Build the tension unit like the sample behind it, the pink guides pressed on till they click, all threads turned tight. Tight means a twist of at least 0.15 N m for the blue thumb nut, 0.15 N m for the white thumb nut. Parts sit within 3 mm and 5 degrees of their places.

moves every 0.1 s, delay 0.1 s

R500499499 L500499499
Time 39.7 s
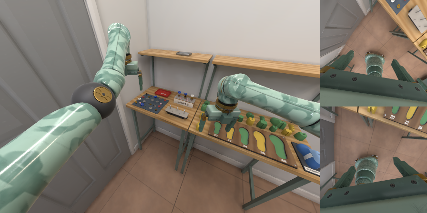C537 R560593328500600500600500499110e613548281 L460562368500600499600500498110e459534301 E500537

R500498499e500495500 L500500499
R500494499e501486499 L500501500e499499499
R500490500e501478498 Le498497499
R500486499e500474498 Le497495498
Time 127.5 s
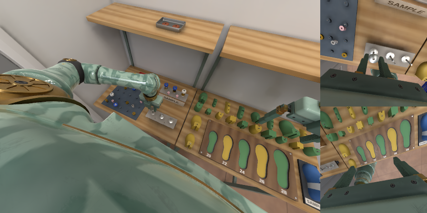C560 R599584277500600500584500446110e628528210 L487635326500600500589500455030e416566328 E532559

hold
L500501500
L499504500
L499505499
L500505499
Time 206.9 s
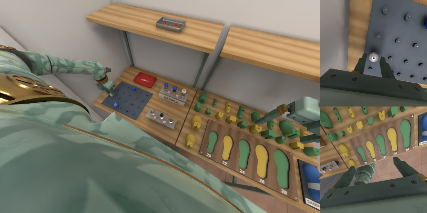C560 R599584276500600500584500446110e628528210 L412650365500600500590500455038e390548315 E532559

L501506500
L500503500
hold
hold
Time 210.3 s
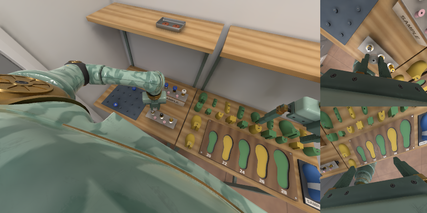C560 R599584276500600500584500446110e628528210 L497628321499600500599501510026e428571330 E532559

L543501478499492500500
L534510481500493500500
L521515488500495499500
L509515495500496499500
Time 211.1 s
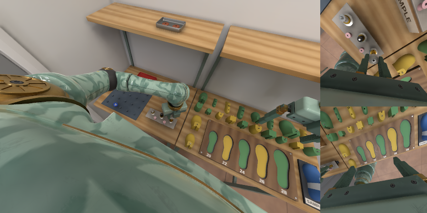C560 R599584276500600500584500446110e627528210 L515633312500600500597500523026e445577329 E532559

L499501499
L499503499
L499505499
L499505499
L500505500
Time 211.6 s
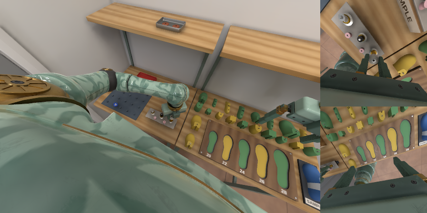C560 R599584276500600500584500446110e628528210 L515635312500600500597500523026e444578329 E532559

L500504500
L500503500
hold
hold
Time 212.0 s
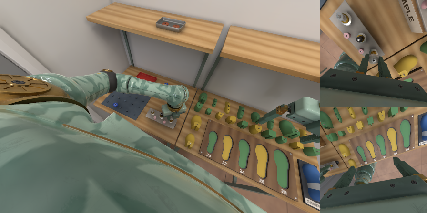C560 R599584277500600500584500446110e628528210 L515636312500600500597500523026e444579328 E532559

hold
L499501500500524500500
L499501500500548500500e499502498
L500501500500559500500
L500501500500560500500
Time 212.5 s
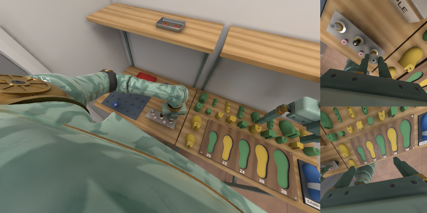C560 R599584277500600500584500446110e627528210 L515636312500600500598500480026e444579328 E532559

L500501500500560500500
L500501500500560500500
L500501499500560500500
L500501499500560500500e500502499
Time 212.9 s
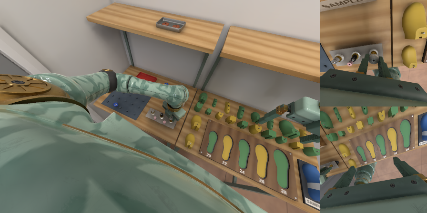C560 R600585277500600500584500446110e628528210 L515636312500600500558500419026e444578328 E532559

L500501499500560500500
L500501499500561500500
L500501499500561500500
L500501499500560500500
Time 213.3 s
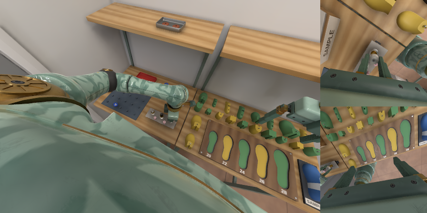C560 R599584276500600500584500446110e628528210 L515636312500600500465500406026e444578329 E532559

L500501499500560500500
L500501499500560500500e501502499
L500501499500560500500
L500501499500560500500
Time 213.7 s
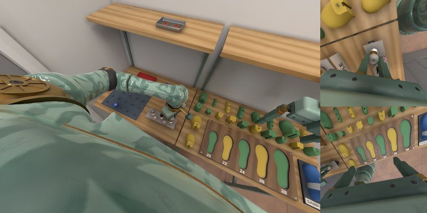C560 R599584276500600500584500446110e628528210 L515636312500600500406500465026e444577329 E532559

L500501498500560500500
L500501498500560500500
L499501498500561500500
L499501499500561500500e500501498
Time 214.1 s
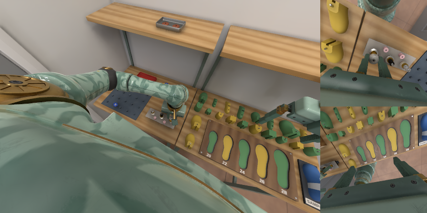C560 R599584276500600500584500446110e628528210 L515636312500600500413500548026e445576329 E532559

L499501499500560500500
L499501499500560500500
L499501499500560500500
L499501499500560500500
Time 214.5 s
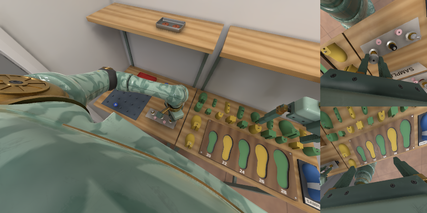C560 R600585277500600500584500446110e628528210 L515637312500600500480500598026e445576330 E532559

L499501499500560500500
L499501499500556500500e500502499
L499501499500536500500
L499501499500515500500
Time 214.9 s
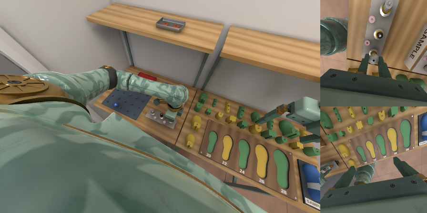C560 R599584277500600500584500446110e627528210 L515636312500600500557500582026e445576330 E532559

hold
hold
L500500500
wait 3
L499500500501475500510
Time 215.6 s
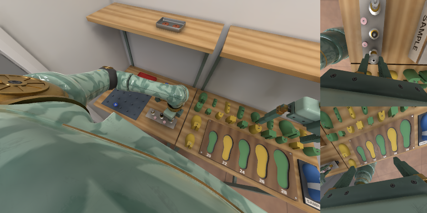C560 R599584276500600500584500446110e628528210 L515636312500600500562500579026e445576330 E532559

L499501499501450500509
L499501499500439500500
L500500499500439500500
L500500500500438500500
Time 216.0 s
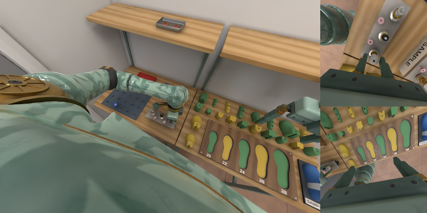C560 R599584276500600500584500446110e628528210 L515637312500600500499500600035e445576330 E532559

L500500500500438500500e499504497
L499500500500438500500
L500499500501439500500
L500499500501439500500
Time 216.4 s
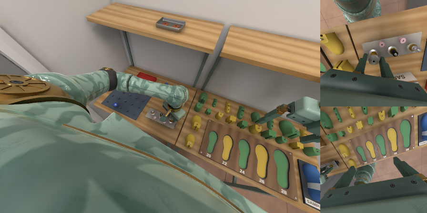C560 R599584276500600500584500446110e627528210 L515637312500600500428500570035e445577329 E532559

L500500499500438500500
L500500500500438500500
L499500500500438500500e499503498
L500499500500438500500
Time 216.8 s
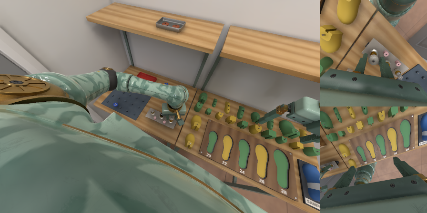C560 R599584276500600500584500446110e627528210 L515637312500600500401500488035e445577329 E532559

L500500499500438500500
L500500500500439500500
L499500500500439500500
L499499500500438500500e499503498
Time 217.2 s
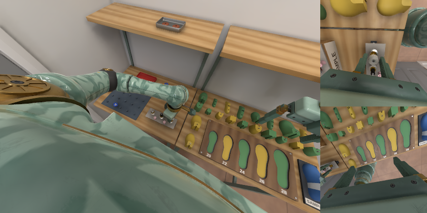C560 R599584276500600500584500446110e627528210 L515637312500600500457500410035e444578329 E532559

L500499499500438500500
L500500499500439500500
L500500500500439500500
L500500500500438500500
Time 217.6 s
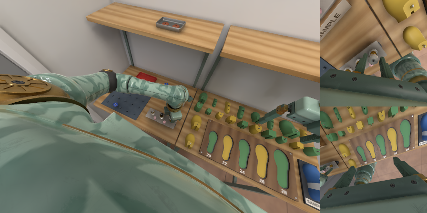C560 R599584276500600500584500446110e628528210 L515637312500600500533500406035e444578328 E532559

L500499500500438500500
L500499500500438500500e500503497
L500499500500446500485
L499500499500488500500
